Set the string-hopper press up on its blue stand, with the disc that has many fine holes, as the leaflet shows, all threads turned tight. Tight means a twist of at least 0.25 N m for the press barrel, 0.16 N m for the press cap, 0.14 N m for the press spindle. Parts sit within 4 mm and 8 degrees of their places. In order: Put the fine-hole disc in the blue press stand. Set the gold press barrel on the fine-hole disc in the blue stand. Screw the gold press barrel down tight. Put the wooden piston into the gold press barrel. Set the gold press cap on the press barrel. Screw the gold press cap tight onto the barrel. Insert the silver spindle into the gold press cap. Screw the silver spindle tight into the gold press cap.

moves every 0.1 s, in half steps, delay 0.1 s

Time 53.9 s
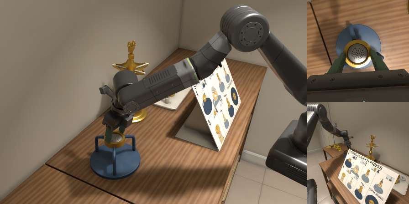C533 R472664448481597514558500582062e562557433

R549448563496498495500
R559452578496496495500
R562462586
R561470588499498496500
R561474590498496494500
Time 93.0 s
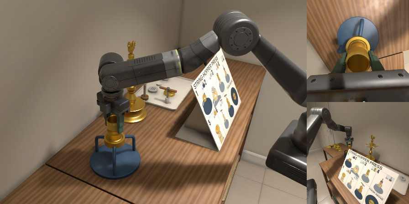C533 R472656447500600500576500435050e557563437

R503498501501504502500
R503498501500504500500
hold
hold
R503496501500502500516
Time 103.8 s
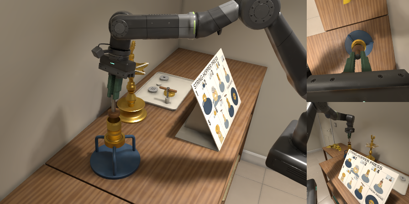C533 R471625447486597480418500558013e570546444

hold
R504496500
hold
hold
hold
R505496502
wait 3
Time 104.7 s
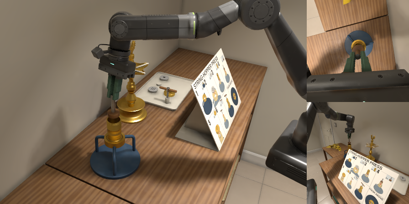C533 R471625447486597480418500558013e569546443

R504504500
R504512500
R503514501
R503512501
R504512500
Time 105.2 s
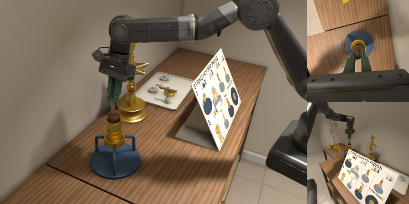C533 R471628447486597480418500558013e569547444

R504512500
R502516499
R502522499
R504536499
R504546500
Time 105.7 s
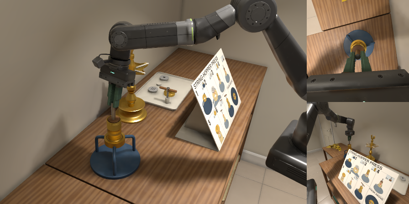C533 R471633447486597480418500558013e568548444

R503552501
R503552501
R504544500
R503532501
R503522501
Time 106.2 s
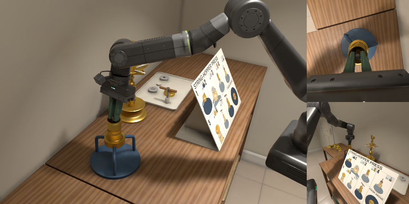C533 R472647447486597480418500558013e564552444

R504514499
R504504499
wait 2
R503496501500500500510
R503496501500500500504
R503492501
R502480499
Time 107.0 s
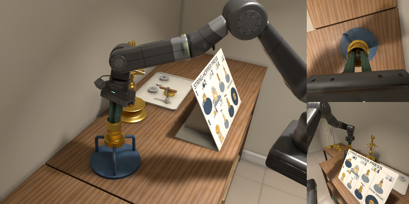C533 R472650447486597480418500558013e563554444

R502470499
R503464501
R503472501
hold
hold
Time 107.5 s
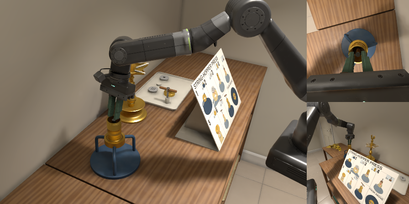C533 R472644447486597480418500558017e565552444

hold
R514486510502498499540
R530474523502498499540
R553470544504498499540
R572476561505498496540
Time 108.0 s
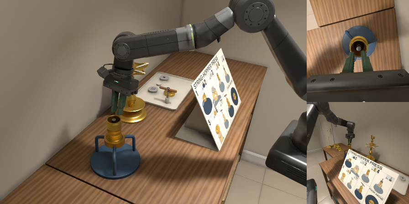C533 R476640450487597481418500557018e567549444

R580482572505496496540
R580488577505496496522
R579492579505498496500
R578494582505498496500
R575498585505496496500
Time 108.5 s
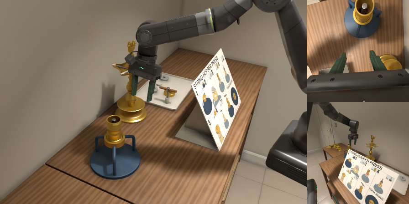C533 R494637469490598485417500555057e579537452

R571500587505496496500
R566504591506496498500
R564506591506496498500
R561510595505496496500
R555512597507498495500
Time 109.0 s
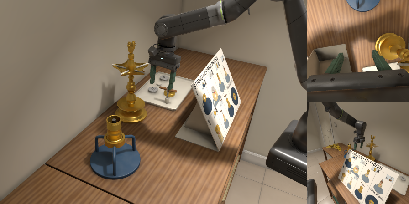C533 R514638496493599489414500552071e588532462

R548516600507498495500
R543518599506496498500
R538522601506496498500
R534526603506498498500
R528532603507498495500
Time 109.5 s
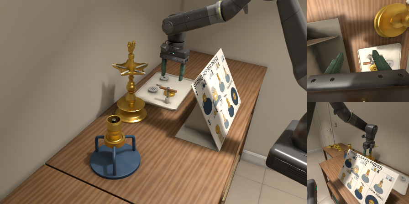C533 R526644523497600494413500549071e589535475

R521536603507496495500
R516542599506496498500
R510546596506496498500
R505552594
R501560589504498500500
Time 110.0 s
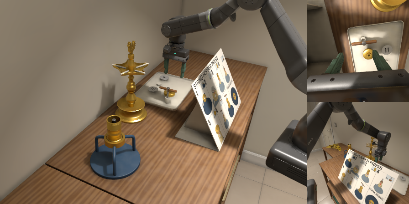C533 R530655551500600498411501546071e584547491

R498572580504496500500
R497580567
R497582548500498500500
R497578531500498500500
R497560516503498501500
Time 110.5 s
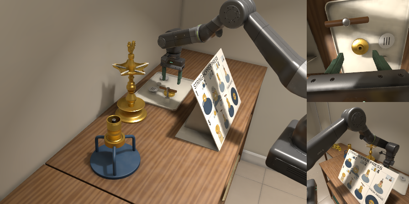C533 R530676570501600499410501544071e578567506

R500540504503498501500
R502516499
R501504497
hold
hold
hold
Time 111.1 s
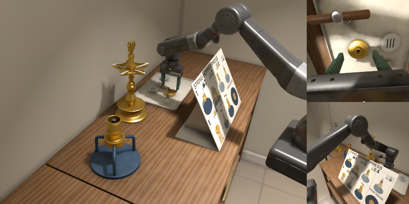C533 R529684571500600500410500543071e575574509

hold
R499498498
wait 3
R501510497
R499524498
R500534500
R502534499
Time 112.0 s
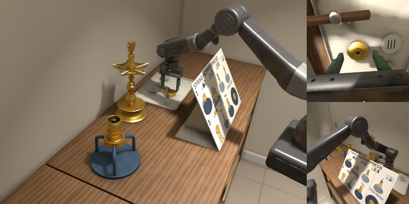C533 R529687571500600500410500543071e575576509

R503526497
R501514497
R502506499
hold
hold
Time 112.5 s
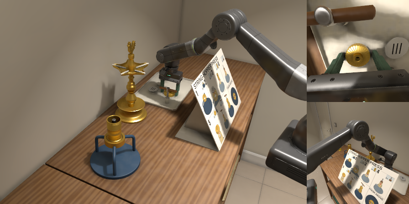C533 R529693571500600500410500543071e573580510

R501498497
R501498497500500500477
hold
hold
hold
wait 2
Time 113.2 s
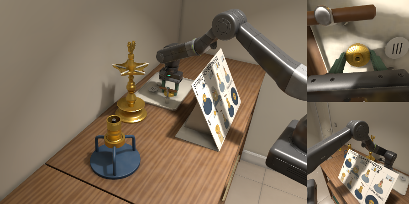C533 R529693571500600500410500543058e573580510

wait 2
R501480497500494500500
R500458496500488500500
R501428487500482500500
R502408476500478500500
R502402461500478500500
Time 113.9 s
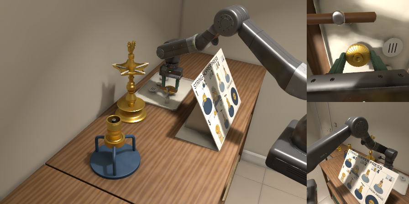C533 R529685570500600500406500535059e575574508

R503406445500478500500
R503414433500476500500
R501422423500476500500
R498432415500476500500
R494438410497476499500
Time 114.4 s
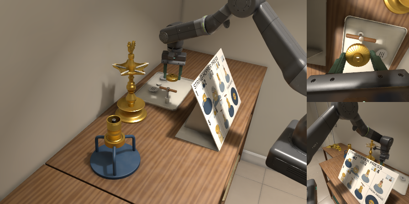C533 R529661554500600501401500514059e581552495

R493444407497476499500
R490450405500478500500
R485456403500478500500
R480460401500476500500
R476464400500476500500
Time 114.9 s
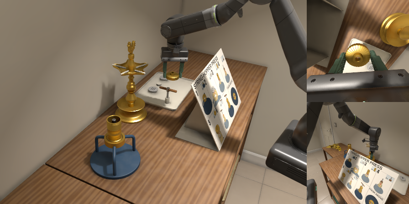C533 R526647529500600500400500491059e586538478

R472468402498476501500
R468472403498476501500
R462476403500476500500
R457480403500478500500
R454482406498478501500
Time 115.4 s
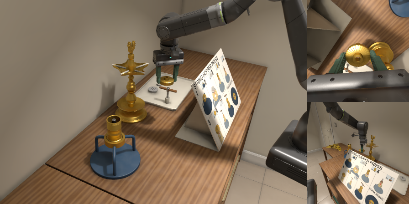C533 R517639502500600500405501469059e587533463

R449484410498476501500
R446488411500476500500
R440490414500476500500
R436494415498476501500
R433498418498476501500
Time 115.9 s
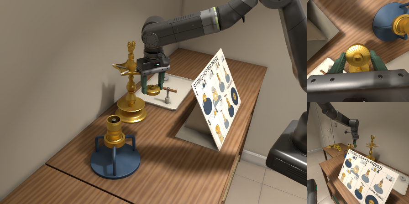C533 R502635477501600501414501448059e581536452

R430500421501478502500
R428502427501478502500
R427508429498476501500
R432514438498478501500
R441518450500482500500
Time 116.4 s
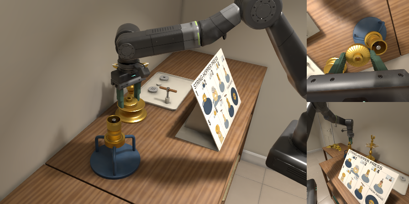C533 R482637456501600500428501431059e568548442

R460518466501486502500
R478518481499490503500
R493510492498494501500
hold
hold
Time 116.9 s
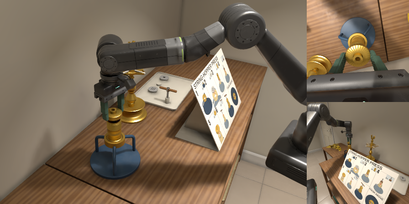C533 R471642447501600500437500422059e560558437

hold
hold
hold
R505496502
hold
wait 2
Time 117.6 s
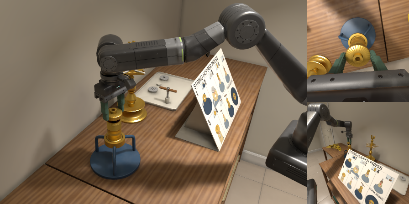C533 R472642447501600500437500422059e561558438

R504504500
R504512500
R503516501
R503514501
R504510500
R504504499501500502500
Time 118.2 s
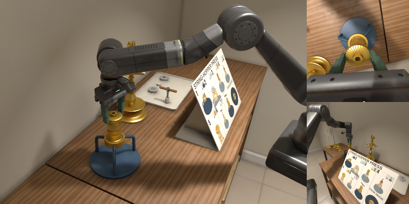C533 R472645447501600500437500422059e560559438

R502502499
R504502500
hold
hold
R504502500500548500500
R504502500500596500500
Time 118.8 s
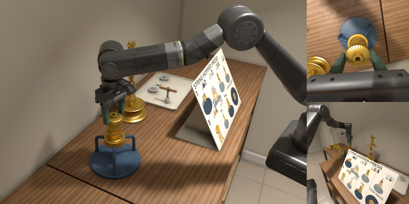C533 R472646447500600500437500422059e560559437

R504502500500614500500
R504502500500616500500
R504500500500616500500
R504500500500616500500
R504500500500616500500
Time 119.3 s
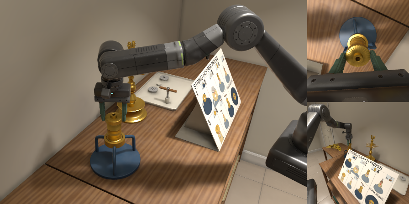C533 R472647447500600500401500511059e560559437

R504500500500616500500
R504500500500614500500
R504500500500614500500
R504498500500614500500
R504498500500616500500
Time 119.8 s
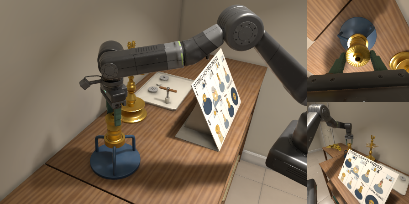C533 R472647447500600500463500593059e560559437

R504498500500616500500
R504498500500614500500
R504498500500614500500
R504498500500614500500
R504498500500614500500
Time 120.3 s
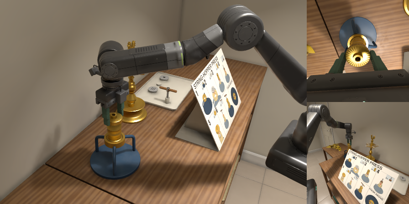C533 R472647447500600500565500576059e560559438

R504498500500616500500
R504498500500616500500
R504498500500614500500
R504498500500614500500
R504498500500608500500
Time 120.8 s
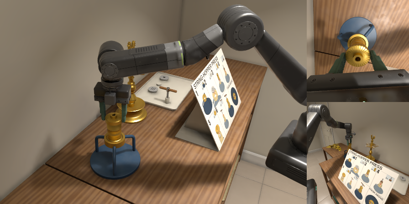C533 R472647447500600500597500478059e560559438

R504498500500568500500
hold
hold
hold
R504500500500500500510
hold
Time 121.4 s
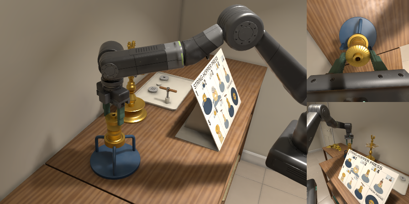C533 R472647447500600500574500432059e560559437

hold
hold
R502496499500472500500
R502496499500428500500
R502498499500396500500
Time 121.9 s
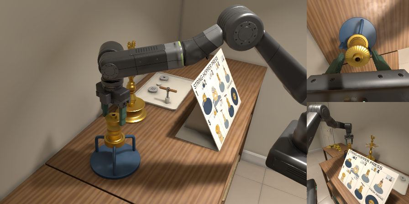C533 R472647447500600500583500445069e560559437

R503498501501386502500
R504498500501386502500
R504496500500386500500
R504498499500384500500
R503498501500384500500
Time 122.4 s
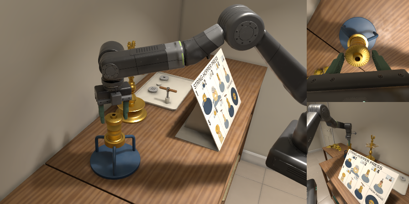C533 R472647447500600500589500546069e560559437

R503498501500386500500
R503498501500386500500
R503498501500386500500
R504498500500386500500
R504498500500386500500
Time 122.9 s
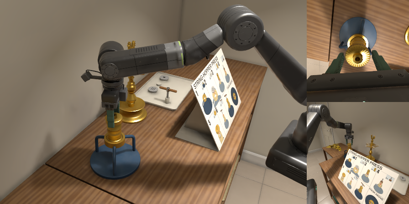C533 R472647447500600500501500600069e560559438

R502498499500386500500
R502498499501384502500
R502498499501384502500
R503496501500386500500
R503498501500386500500
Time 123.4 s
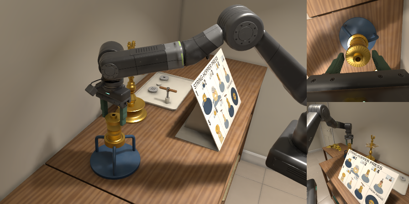C533 R472647447500600500412500547069e560559438

R503498501500386500500
R502496499501386502500
R502496499501386502500
R502498499500384500500
R504498500500410500500
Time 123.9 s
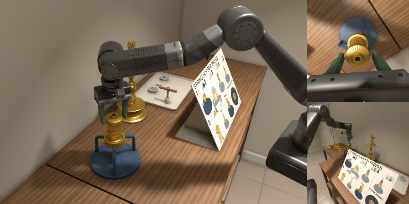C533 R472647447500600500417500444069e560559437

R503498501500458500500
hold
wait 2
R504498499500500500480
hold
hold
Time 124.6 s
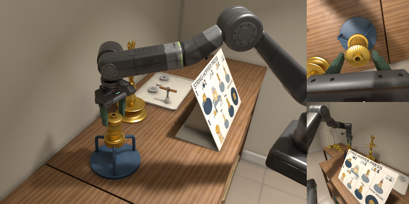C533 R472647447501600500437501422069e559560437

hold
hold
hold
R503498501499526503500
R503498501501572502500
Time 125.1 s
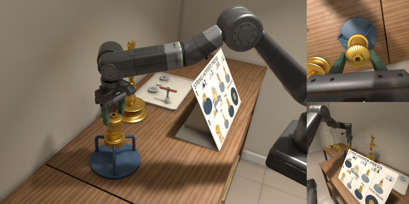C533 R472647447501600500435501424059e559560437

R503498501500604500500
R503498501500614500500
R503498501500614500500
R503498501500614500500
R503498501500614500500
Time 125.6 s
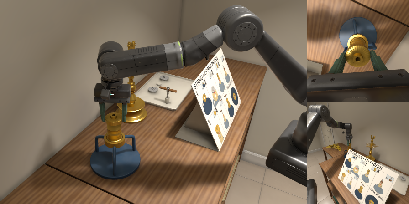C533 R472647447500600500401500511059e560559437

R504498500500614500500
R504498500500616500500
R504498500500616500500
R504498500500614500500
R504498500500614500500
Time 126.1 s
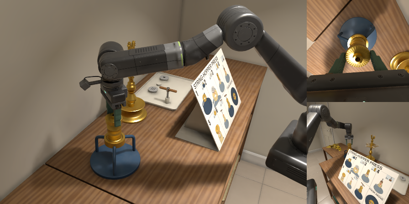C533 R472647447500600500454500589059e560559438

R504498500500614500500
R504498500500614500500
R504498500500616500500
R504498499500616500500
R504498499500614500500
